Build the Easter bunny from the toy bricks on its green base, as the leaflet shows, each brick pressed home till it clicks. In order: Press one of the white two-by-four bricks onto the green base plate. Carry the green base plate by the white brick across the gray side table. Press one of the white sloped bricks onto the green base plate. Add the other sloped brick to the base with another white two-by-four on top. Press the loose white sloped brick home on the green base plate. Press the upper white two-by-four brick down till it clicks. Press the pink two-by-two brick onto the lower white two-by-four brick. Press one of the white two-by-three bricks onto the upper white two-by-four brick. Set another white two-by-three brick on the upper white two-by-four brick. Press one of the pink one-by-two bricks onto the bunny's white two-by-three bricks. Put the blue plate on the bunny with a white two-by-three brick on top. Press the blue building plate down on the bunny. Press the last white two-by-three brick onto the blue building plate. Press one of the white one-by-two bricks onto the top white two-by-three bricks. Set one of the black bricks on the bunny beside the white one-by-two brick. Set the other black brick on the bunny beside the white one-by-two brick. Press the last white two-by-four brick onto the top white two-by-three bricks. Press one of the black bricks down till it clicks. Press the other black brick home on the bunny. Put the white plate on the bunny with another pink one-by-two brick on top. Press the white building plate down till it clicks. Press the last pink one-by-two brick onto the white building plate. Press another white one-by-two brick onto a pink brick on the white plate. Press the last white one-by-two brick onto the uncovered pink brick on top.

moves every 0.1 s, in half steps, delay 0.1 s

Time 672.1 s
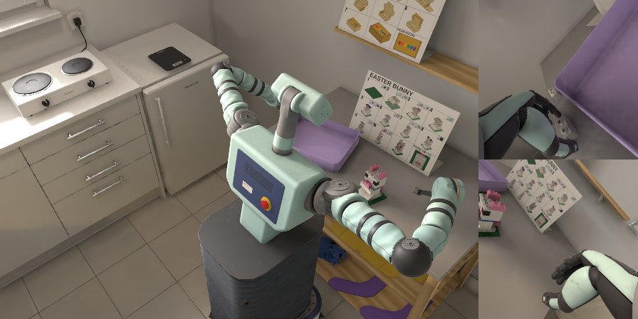C543 R651764472499600499565502576024t513521604i518557605m504558606e594713394 L545812655500600500432500427028t513489605i513433605m505464562e471725623

hold
hold
Lt500497500i500503500
Lt500495500i500505500
Lt500495500i500505500
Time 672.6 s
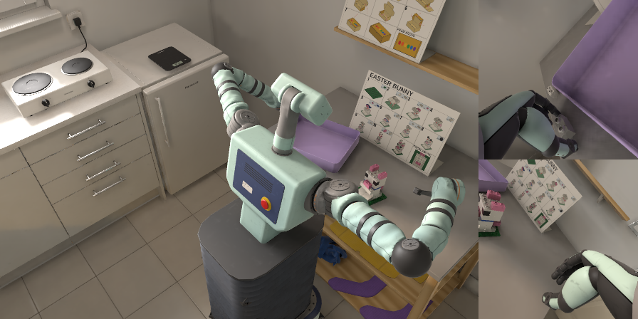C543 R651764472499600499565502576024t513521604i518557605m504558606e594713394 L545814655500600500432500427027t513488605i513433605m505464562e471725623

Lt500495500i500505500
Lt500496500i500505500m500500501
Lt500496500i500505500
Lt500498500i500502500
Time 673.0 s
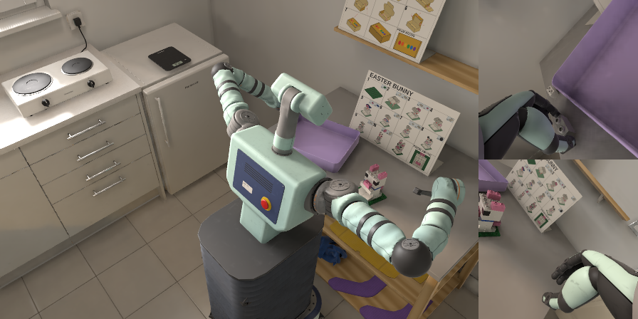C543 R651764472499600499565502576024t513521604i518557605m504558606e594713394 L545814655500600500432500427019t513482605i513439605m505464562e471725623

Lt500496499i500503499m500500499
Lt501492498i501507498m500500498
Lt501489497i501511497m500500497
L497496500i501510498m500500497
L498486499i501510498m500500497
L497476497500496500500t500490498m500500497
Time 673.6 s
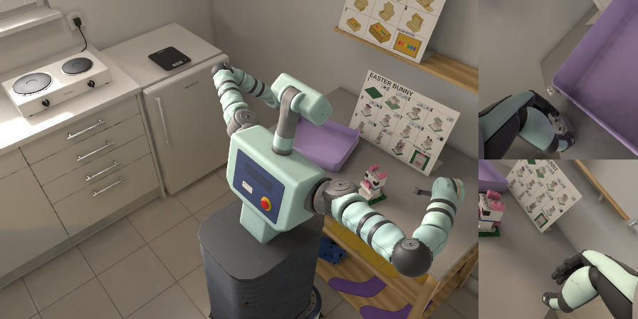C543 R651764472499600499565502576024t513521604i518557605m504558606e594713394 L545813655500600500432500427016t513480604i513441605m505464559e471725623

L489470488500486500500i501511498
L478472476500476500500m500500497
L467484464500460500500
L458498454500446500500
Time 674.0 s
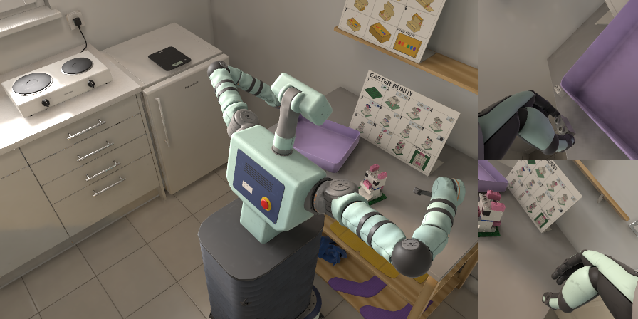C543 R651764472499600499565502576024t513521604i518557605m504558606e594713394 L541808651500600500443500418016t513481604i513441605m505464556e467723622

L453508450500440500500m500499498
L453514450500440500500
L463516461499452502500
L474518472499468502500
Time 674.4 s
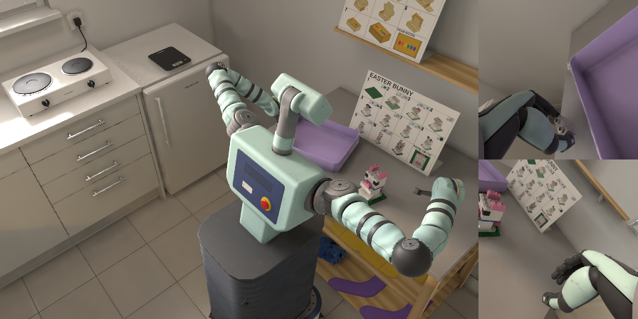C543 R651764472499600499565502576024t513521604i518557605m504558606e594713394 L531810641501600501484501401016t513481604i512441605m505463554e465723621

L484516484500484503500
L495510493499494502500
L500504497
L498500499500500500500
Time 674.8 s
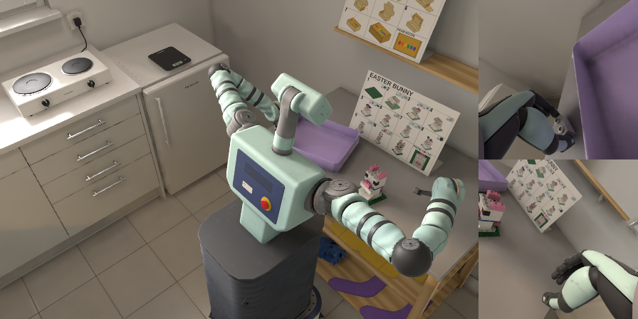C543 R651764472499600499565502576024t513521604i518557605m504558606e594713395 L529813639500600500495500400016t513481604i512441605m505463553e468725622

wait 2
Lt500492498i501508498m500500499
Lt500497500i500503500m500500499
Lt500501500i500499500m500500501
L498496499t500501500i500499500m500500501
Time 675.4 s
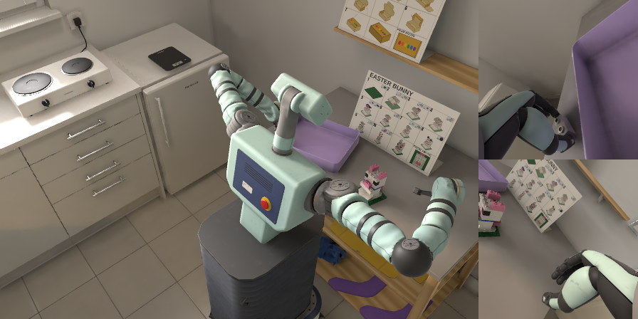C543 R651764472499600499565502576024t513521604i518557605m504558606e594713394 L529814638500600500495500400017t513481604i512441605m505463553e468726622

L498490499t500502500i500498500
L498482499t500502500i500498500
L498474499t500505500i500495500m500500501
L498468499t500504500m500501504
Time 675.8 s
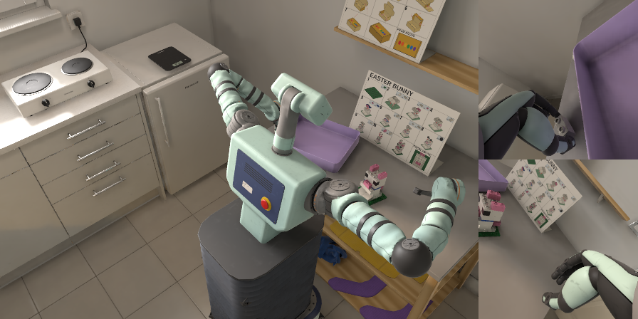C543 R651764472499600499565502576024t513521604i518557605m504558606e594713394 L529812638500600500495500400020t512483604i512439606m505463554e467725622

L498472499m500501506
L498480499m500501506
L498488499m500500504
Lm500500503
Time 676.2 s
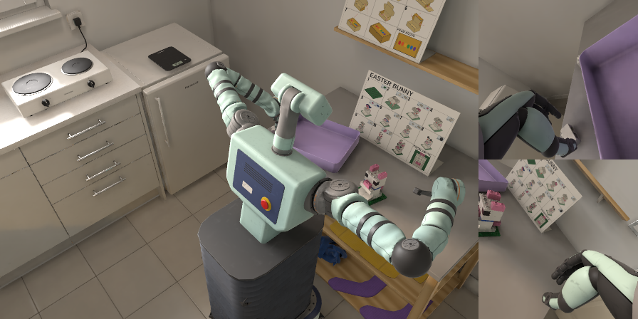C543 R651764472499600499565502576024t513521604i518557605m504558606e594713394 L529806638500600500495500400026t512487604i512434606m505464559e465723621

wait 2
Li501499500
Lt500505501i501493501m500499510
Lt500514501i503486501m499488529
Lt500520499i504480499m498469539
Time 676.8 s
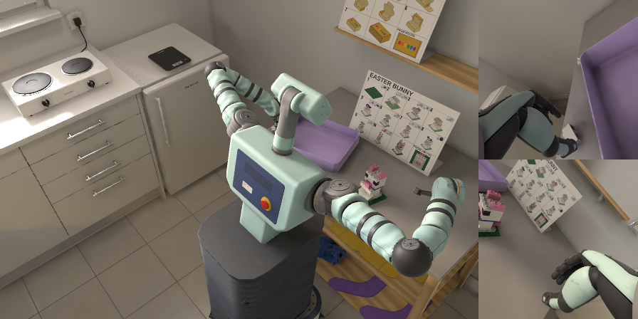C543 R651764472499600499565502576024t513521604i518557605m504558606e594713394 L529806638500600500495500400028t512488605i513432606m505464565e464722621

Lt501518498i504485498m499451531
Li503491498m500463514
Lm500478501
Lm500489499
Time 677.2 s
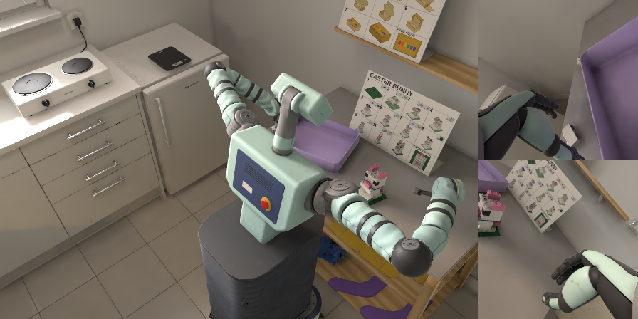C543 R651764472499600499565502576024t513521604i518557605m504558606e594713394 L529806638500600500495500400081t513509604i517412605m504421606e464722621

hold
L502496507500494500500t500495501i500506501m500507500
L507494519500486500500t500489501i500511501m500512500e522496508
L516492537500472500500t499486501i500511500m500511500
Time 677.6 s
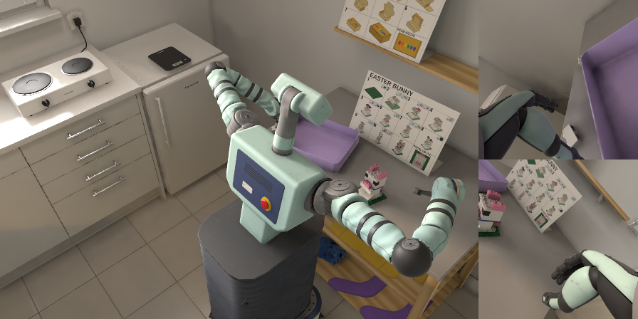C543 R651764472499600499565502576024t513521604i518557605m504558606e594713394 L529806639500600500497500400081t513509604i518413605m504413605e465722621

R498498499 L525490563500452500500t499487500i500507499m500511500
L534488581502438501500t500488500i500508499m500512500
L537488589502432501500t500489500i500511500m500511500
L540486589503434500500t500495500i500504500m500501500
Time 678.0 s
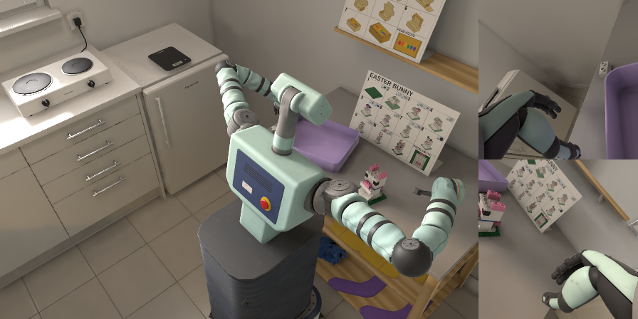C543 R650764472499600499565502576024t513521604i518557605m504558606e594713394 L535805652499600499530500405053t513493605i518426605m504429605e477723625

L547484581503436500500t500499500i500501500m500502500
L559484560503448500500t500502500i500501500m500501500
L579484533503466500500t500497500i500504500m500503500
L585492511501482498500t500499500i500502500
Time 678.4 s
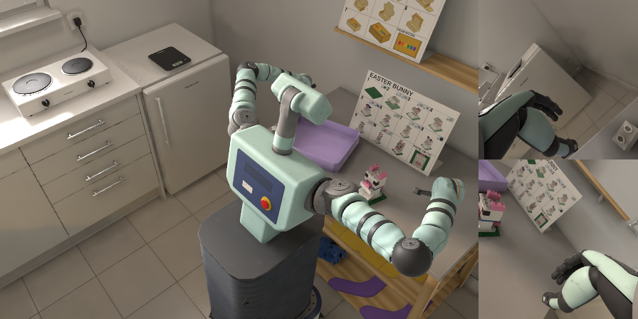C543 R651764472499600498565502576024t513521604i518557605m504558606e593713394 L546802670499600499571500429044t513489605i518432605m504434606e500728626

L572504495t500498500i500501500
L549512492t500494499i500504499m500503499
L522516495t500498500i500502500m500501500
L504512498t500501500m500499500
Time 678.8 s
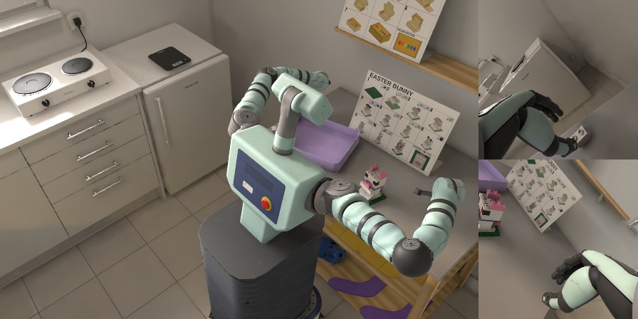C543 R651764471499600499565502576024t513521604i518557605m504558606e593713394 L562803670500600499576500435038t513486604i518435605m504436605e517733623

L498504499t500502500i500499500
Lm500499500
hold
hold
L497504497t500495500i500504500m500505500
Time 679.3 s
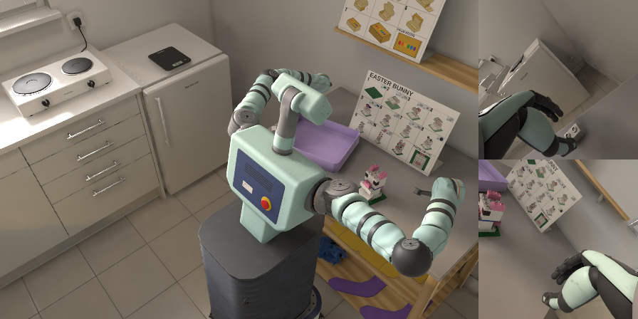C543 R651764472499600499565502576024t513521604i518557605m504558606e593713394 L563805670500600500576500435038t513486604i518436605m504435605e518735622

L497510495
L497520495t500495500i500504500m500505500e510508498
L495528496t500496500i500504500m500505500
L497524497t500496500i500504500m500505500
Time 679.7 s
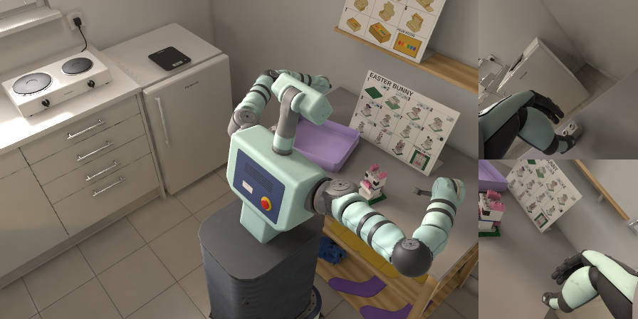C543 R651764471499600499565502576024t513521604i518557605m504558606e593714394 L563808669500600500576500435030t513482604i518439605m504440605e519735622

L498516499i500504500m500505500
L497508497500502500500t500496500i500504500m500505500
Lt500496500i500504500m500505500
L497496500t500496500i500504500m500505500
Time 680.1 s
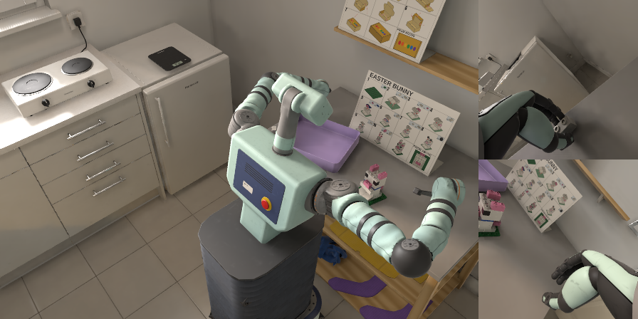C543 R651764472499600499565502576024t513521604i518557605m504558606e593714394 L563813669500600500575500434020t513478604i518444605m504446605e520738622

Lt500496500i500504500m500505500
Lt500496500i500504500m500506500
Lt500501500i500504500m500500499
L498494499t500496499i500501500m500502499
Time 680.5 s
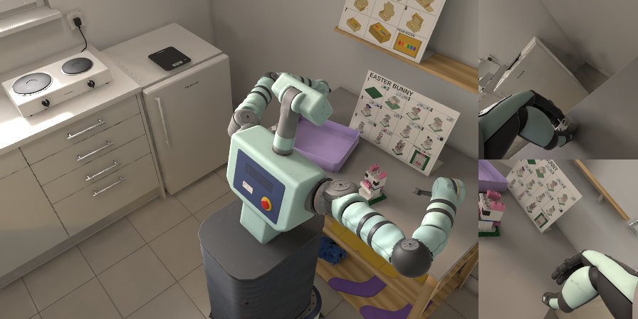C543 R651764472499600499565502576024t513521604i518557605m504558606e593714394 L563813669500600500575500434013t513475605i518448605m504451606e520738622

L498484499t500491497i500503498m500503498
L498470496500504500500t501487496i500504498m500504498
L504446485500518500500i500505498
L511426475500532500500i499506498m500505498
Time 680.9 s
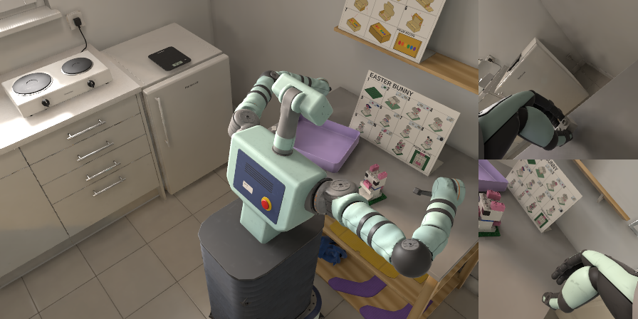C543 R651764472499600499565502576024t513521604i518557605m504558606e593714394 L563809669500600500574500433012t513474604i518449605m504451605e518736623

L519414461500548500500
L527408452500562500500
L528408448500568500500
L529412444499570502500
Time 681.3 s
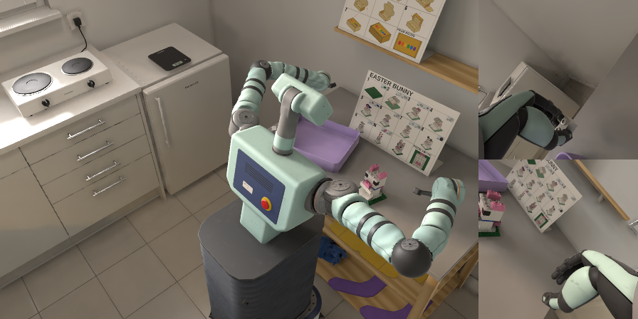C543 R651764471499600499565502576024t513521604i518557605m504558606e593714394 L567792661500600501546501411011t513473604i517449605m503451605e509723624

L533420439499570502500
L534434432497570500500
L538456417497572500500
L540478406498572499500
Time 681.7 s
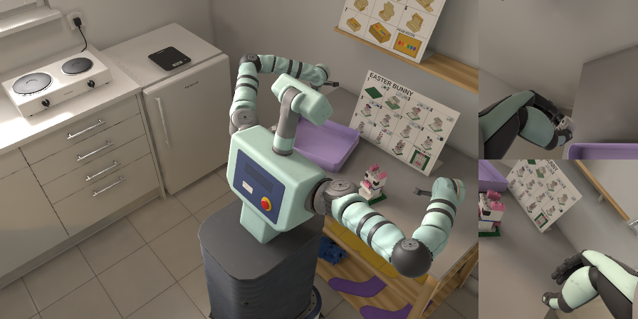C543 R651764472499600499565502576024t513521604i518557605m504558606e593714394 L575775647500600501494501400011t513473604i517449605m503451605e499716624

L542492397498572499500e500500500
L545498394497572500500
L545498394497572500500
L543500393497572500500
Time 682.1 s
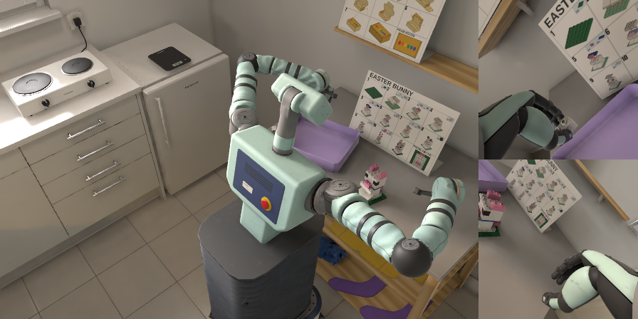C543 R651764472499600499565502576024t513521604i518557605m504558606e593713394 L584772625500600501442501418011t513473604i517449605m503451605e499716624

L545500391498572499500
L545500391498572499500t499490497
L543498393497572500500
L543498393497572500500
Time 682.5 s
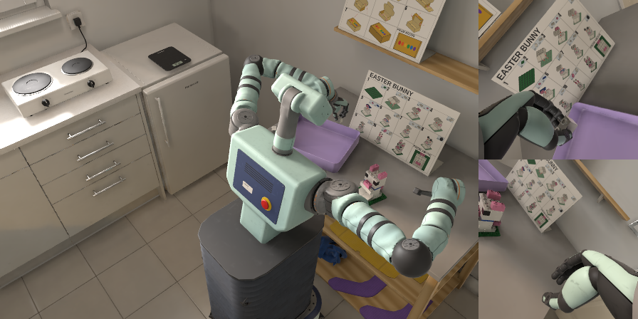C543 R651764472499600499565502576024t513521604i518557605m504558606e593713394 L594772601500600501408500461011t513473604i517449605m503451605e505719624

L546500392498572499500e563518488
L546500392498572499500
L543500393497572500500
L543498393496572499500
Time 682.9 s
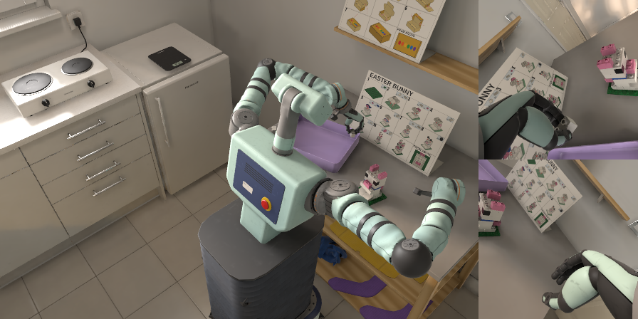C543 R651764471499600499565502576024t513521604i518557605m504558606e593714394 L604772577499600502401499515011t512473604i517449605m503451606e519722621

L543498393497572497500
L545498394498572499500
L546500392498572499500
L542500394498570499500
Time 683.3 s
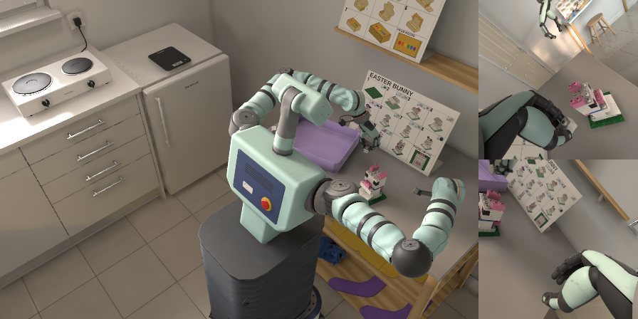C543 R651764471499600499565502576024t513521604i518557605m504558606e593714394 L614773554499600501424499565011t512473604i517449605m503451606e538729611

L536504408498560499500
L529508425498550499500
L516510453498532499500
L505510478498514499500
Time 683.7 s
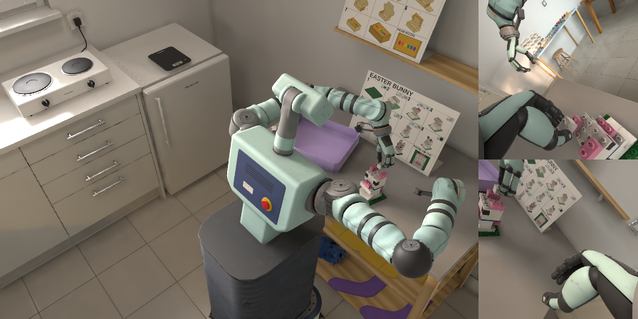C543 R651765471499600499565502576024t513521604i518557605m504558606e593714394 L623774533499600501462499592011t512473604i517449605m503451606e555736594

L498506493
L496500499500500497500
hold
hold
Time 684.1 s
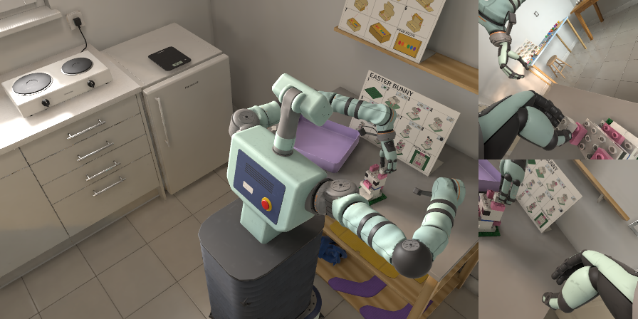C543 R651764472499600499565502576024t513521604i518557605m504558606e593714394 L624776530500600500468500595011t512473604i517449605m503451606e557738591

L498496499
hold
L496500502
L495504503497500497500
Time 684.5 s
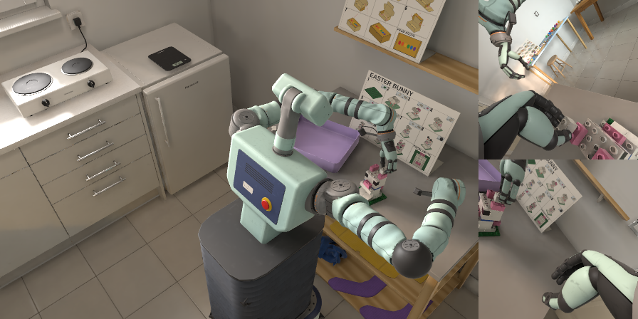C543 R651764471499600499565502576024t513521604i518557605m504558606e593714394 L624776530500600500468500595011t512473604i517449605m503451606e557738591

L496508505
L497508503498498499500
L497506500
hold
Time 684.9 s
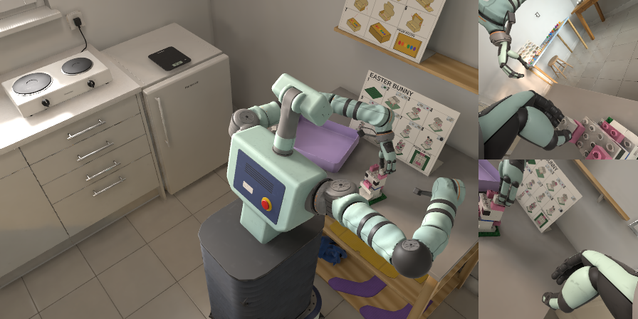C543 R651764471499600499565502576024t513521604i518557605m504558606e593714394 L624778530501600498467502594011t512473604i517449605m503451606e556740592

hold
hold
L497496500
L494494500
hold
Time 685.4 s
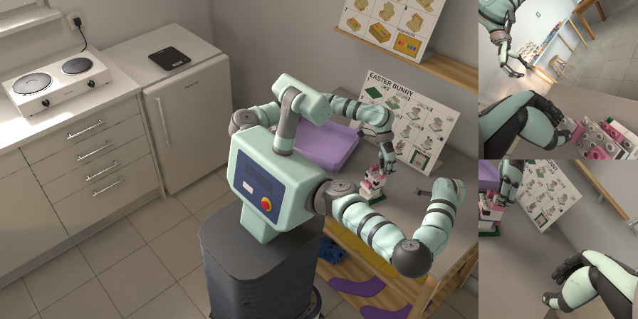C543 R651764471499600499565502576024t513521604i518557605m504558606e593714394 L624778530501600498467502594011t512474604i517449605m503451606e556740592

L496498499
hold
L496500499
hold
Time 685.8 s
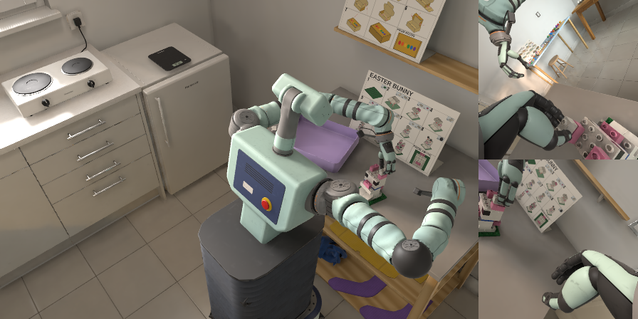C543 R651764471499600499565502576024t513521604i518557605m504558606e593714394 L623778530501600498467502594011t512474604i517449605m503451606e556740592

hold
L497502500t502487496i500508498m500506497
L497508500t503477491i500514495m501510495
L496510502t504469486i500519492m501512494
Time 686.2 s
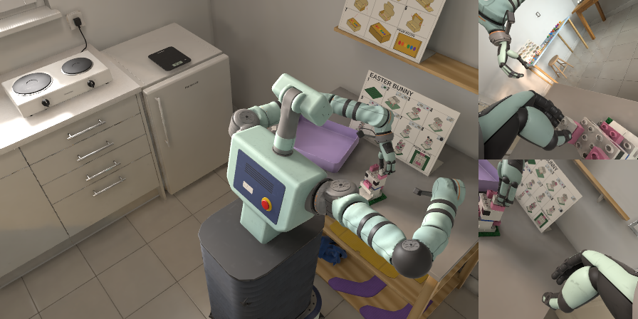C543 R651764471499600499565502576024t513521604i518557605m504558606e593714394 L623778530501600498467502594011t512473604i517449605m503451605e556741592

L496510502t504469485i499519491
L497508500m500512494
Li495517492
L496502502
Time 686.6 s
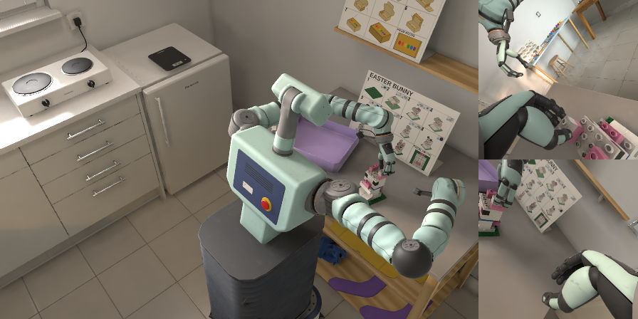C543 R651764471499600499565502576024t513521604i518557605m504558606e593714394 L623779530502600498467502594010t513473604i521451605m504451605e556741592

L496498502
L497498500
L497498500
Lt503468484i491516492
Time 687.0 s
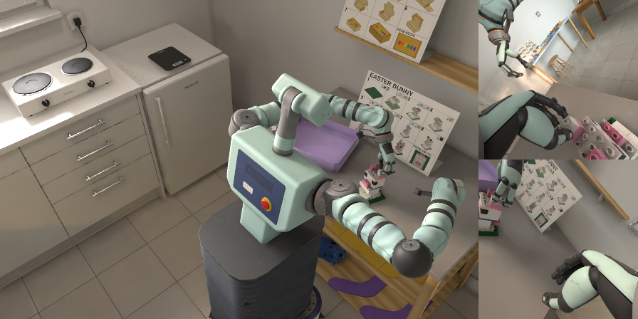C543 R651765471499600499565502576024t513521604i518557605m504558606e593714394 L623779530501600498467502594010t514474604i525452604m503451605e556741592

hold
Lt502475490m501510496
Lt501491498i496504499m500503499
Lt501500500i500499500m500499500
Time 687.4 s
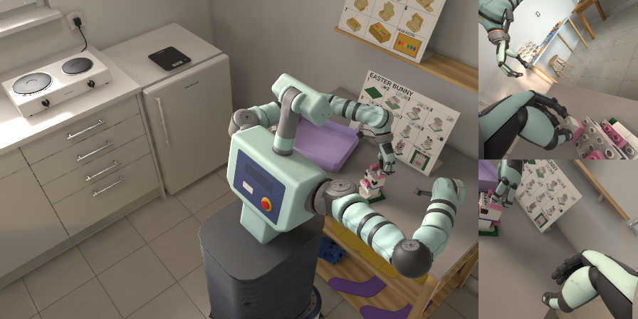C543 R651764471499600499565502576024t513521604i518557605m504558606e593714394 L623779530501600498467502594010t514474604i525453604m504451605e556741592

Lt500501500i501498500
L497496500t500501500i502498500m500498500
L497486500t500501500i501498500m500498500
L496472502t500504499i499494500m500494499
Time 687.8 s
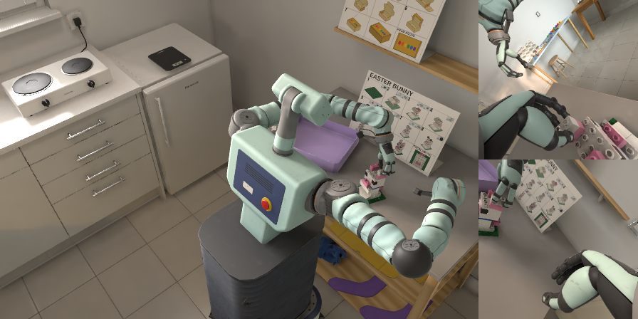C543 R651764471499600499565502576024t513521604i518557605m504558606e593714394 L623779530501600498467502594015t514477605i526450604m504449606e556741592

L487460512t499509500i497489501m500489500
L474454528498498499500t499509500i496488501m500488500
L456464552500494500500i495491501
L441480573500492503500e442486566
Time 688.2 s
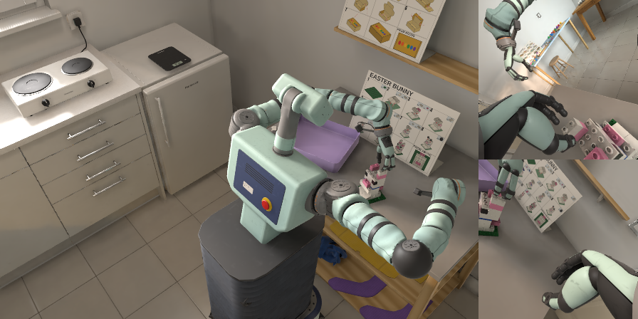C543 R651764471499600499565502576024t513521604i518557605m504558606e593714394 L621772533502600498466502594032t513484605i524440605m503439605e553737596

L431492588499492502500t500501500i496498500e427492571
L426496594500492500500e417500571
L423498594500490503500
L424498593500490503500
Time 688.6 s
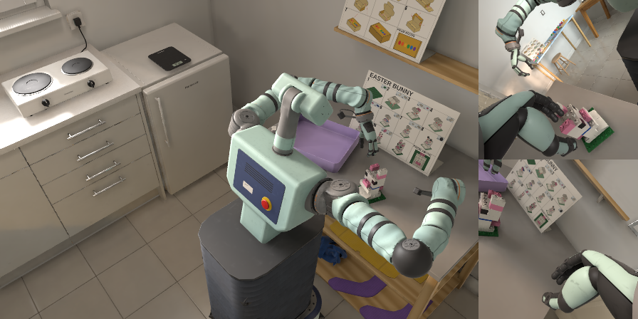C543 R651764472499600499565502576024t513521604i518557605m504558606e593713394 L607769552503600498460503592039t513486605i519436606m503435605e537735612

L424498593500492503500
L423498594500492503500
L423498594500490503500
L424498596502490504500
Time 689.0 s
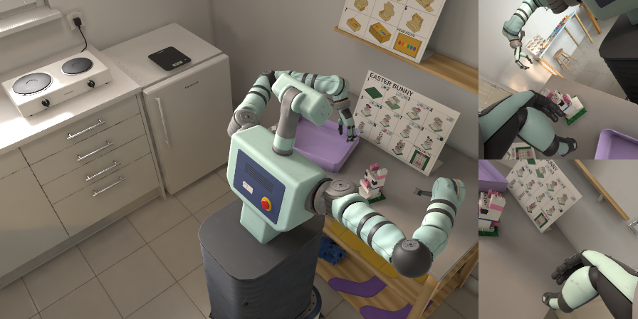C543 R651764471499600499565502576024t513521604i518557605m504558606e593714394 L591769573502600499453502588039t513486605i518436605m503435605e515736624

L424498596502492504500
L424500593500492503500
L424500593502490501500
L423500594502490501500e420478493
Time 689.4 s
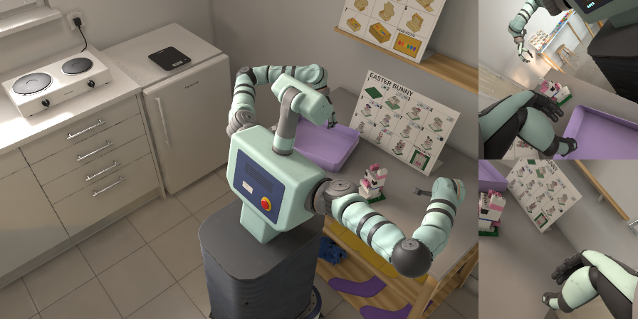C543 R651764472499600499565502576024t513521604i518557605m504558606e593714394 L575769594501600499447501585039t513486605i518436605m503435605e493734627

L424506590500486503500
L425516586500476503500
L424536575502462501500
L425556565502450501500
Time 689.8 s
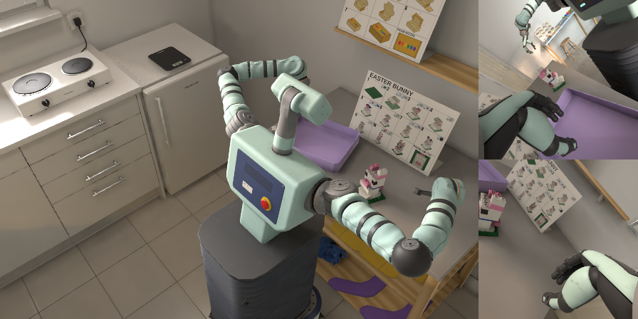C543 R650764472499600499565502576024t513521604i518557605m504558606e593713394 L558772614501600499437501577039t513486605i518436605m503435605e474730625

L424566556500442500500
L424570553500438500500
L426572553502438501500
L430572548502442501500
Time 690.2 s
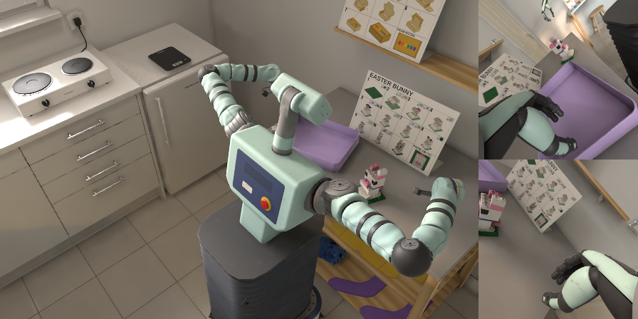C543 R650764472499600499565502576024t513521604i518557605m504558606e593713394 L542786628501600499410501543039t513486605i518436605m504435605e456723617

L444566539502452501500
L458556528502466501500
L477540515501482498500
L492524504501494498500
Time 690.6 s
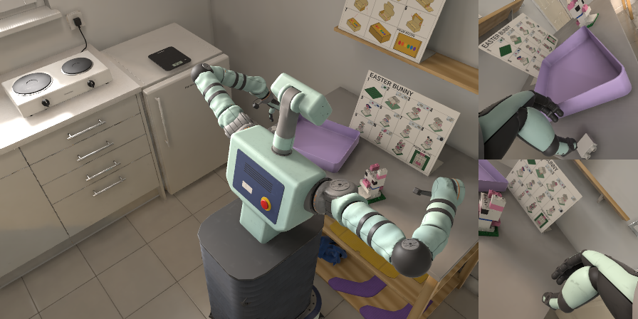C543 R650764472499600499565502576024t513521604i518557605m504558606e594713394 L530801638500600500400500508039t513486605i518436605m504435605e451720613

hold
L498500499
hold
hold
L494488495500490500500
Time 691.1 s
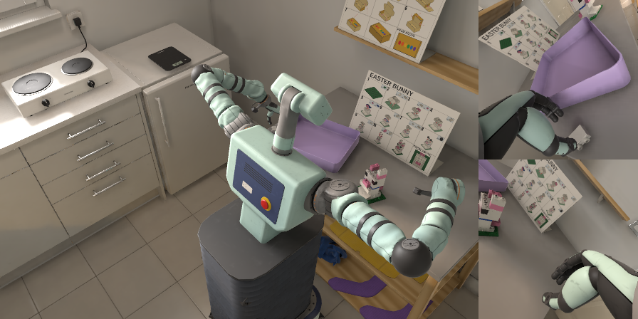C543 R650764472499600499565502576024t513521604i518557605m504558606e594713394 L529805638500600500400500505039t513486605i518436605m504435605e451721614

L485478493500480500500
L475466489500468500500
L468458486500460500500
L473462485500466500500
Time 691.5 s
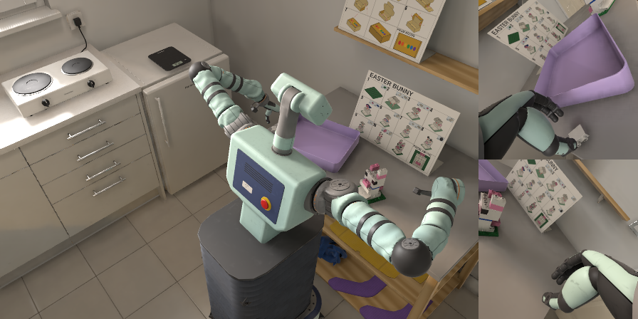C543 R650764472499600499565502576024t513521604i518557605m504558606e594713394 L526801637500600500400500490039t513486605i518436605m504435605e449714610

L484474491500478500500e495470478
L493488496500488500500
hold
hold
